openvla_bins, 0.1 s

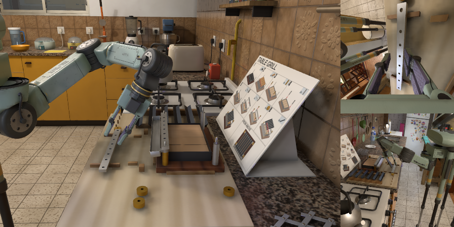R -165 60 841, -52 81 27, 85 48 20, 34. Base. Camera 401, 1 -94 -34

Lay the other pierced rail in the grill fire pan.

127 128 125 129 134 110 72 128 128 128
